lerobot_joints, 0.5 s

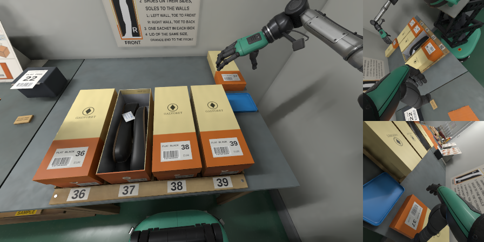R joints 95 43 -74 53 115 -79 -87, 659 -274 97, 22 1 -98, 1 100 1, 96, tips 15 -27 114, 21 121 115, 4 121 116, -12 122 112, -29 118 91. L joints 68 99 -27 99 121 -105 -76, 369 467 262, 12 28 -95, -8 96 27, 30, tips 15 -24 124, 21 -69 125, 4 -69 125, -12 -70 121, -28 -72 109. Torso joints 174. Base. Head -5 41. Camera 175 -7 408, 60 -6 -80, -8 -100 2
{"right_j1.pos": 95.1, "right_j2.pos": 43.3, "right_j3.pos": -74.0, "right_j4.pos": 53.2, "right_j5.pos": 115.1, "right_j6.pos": -78.9, "right_j7.pos": -86.9, "right_grip.pos": 100, "right_thumb_x.pos": 15.4, "right_thumb_y.pos": -27.4, "right_thumb_z.pos": 114.1, "right_index_x.pos": 21.1, "right_index_y.pos": 121.0, "right_index_z.pos": 114.6, "right_middle_x.pos": 3.8, "right_middle_y.pos": 121.4, "right_middle_z.pos": 116.0, "right_ring_x.pos": -12.3, "right_ring_y.pos": 122.0, "right_ring_z.pos": 111.8, "right_little_x.pos": -28.5, "right_little_y.pos": 118.2, "right_little_z.pos": 91.1, "left_j1.pos": 67.8, "left_j2.pos": 99.2, "left_j3.pos": -27.4, "left_j4.pos": 99.2, "left_j5.pos": 121.1, "left_j6.pos": -104.8, "left_j7.pos": -76.1, "left_grip.pos": 31, "left_thumb_x.pos": 14.8, "left_thumb_y.pos": -24.4, "left_thumb_z.pos": 124.4, "left_index_x.pos": 21.2, "left_index_y.pos": -69.1, "left_index_z.pos": 125.5, "left_middle_x.pos": 4.4, "left_middle_y.pos": -69.2, "left_middle_z.pos": 125.2, "left_ring_x.pos": -12.3, "left_ring_y.pos": -70.0, "left_ring_z.pos": 121.4, "left_little_x.pos": -27.9, "left_little_y.pos": -72.1, "left_little_z.pos": 109.1, "t1.pos": 174.1, "forward.pos": 0.0, "left.pos": 0.0, "turn_left.pos": 0.0, "pan.pos": -4.6, "tilt.pos": 40.7}

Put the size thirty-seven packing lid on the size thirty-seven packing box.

{"right_j1.pos": 94.6, "right_j2.pos": 41.0, "right_j3.pos": -73.9, "right_j4.pos": 48.7, "right_j5.pos": 114.4, "right_j6.pos": -78.7, "right_j7.pos": -89.7, "right_grip.pos": 100, "right_thumb_x.pos": 15.4, "right_thumb_y.pos": -27.5, "right_thumb_z.pos": 114.1, "right_index_x.pos": 21.0, "right_index_y.pos": 121.6, "right_index_z.pos": 114.2, "right_middle_x.pos": 3.8, "right_middle_y.pos": 120.9, "right_middle_z.pos": 115.6, "right_ring_x.pos": -12.3, "right_ring_y.pos": 122.1, "right_ring_z.pos": 111.8, "right_little_x.pos": -28.5, "right_little_y.pos": 119.1, "right_little_z.pos": 91.0, "left_j1.pos": 67.7, "left_j2.pos": 99.2, "left_j3.pos": -27.4, "left_j4.pos": 99.1, "left_j5.pos": 121.1, "left_j6.pos": -104.8, "left_j7.pos": -76.0, "left_grip.pos": 32, "left_thumb_x.pos": 15.0, "left_thumb_y.pos": -23.7, "left_thumb_z.pos": 124.2, "left_index_x.pos": 20.8, "left_index_y.pos": -69.3, "left_index_z.pos": 125.3, "left_middle_x.pos": 4.4, "left_middle_y.pos": -68.6, "left_middle_z.pos": 125.2, "left_ring_x.pos": -12.3, "left_ring_y.pos": -70.0, "left_ring_z.pos": 121.4, "left_little_x.pos": -27.9, "left_little_y.pos": -72.3, "left_little_z.pos": 109.1, "t1.pos": 174.1, "forward.pos": -0.1, "left.pos": 0.0, "turn_left.pos": 0.0, "pan.pos": -4.5, "tilt.pos": 40.7}
